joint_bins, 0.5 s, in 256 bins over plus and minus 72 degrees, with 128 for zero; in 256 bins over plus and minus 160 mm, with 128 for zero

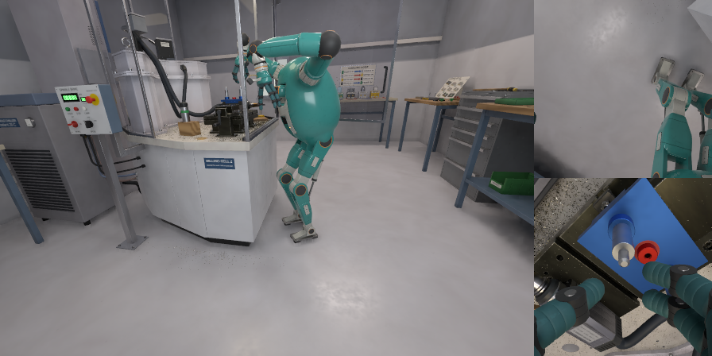R joints 134 70 -78 122 116 -104 57, 364 -182 1133, 13 -23 -96, 92 40 3, 27, tips 0 -22 145, 12 22 147, -12 22 146. L joints 53 102 -23 125 -71 101 -28, 322 374 1000, -15 7 -99, 28 -95 -11, 126, tips 0 75 145, 12 -74 147, -12 -74 147. Torso joints 445. Base. Camera 595 1422 1067, -22 -90 -37, -97 25 -4

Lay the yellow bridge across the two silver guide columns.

128 128 128 128 128 128 128 56 128 128 128 128 128 128 128 128 128 128 128 128 128 128 128 128 255 128 128 128 128 128 128 128 128 128 128 124 122 142
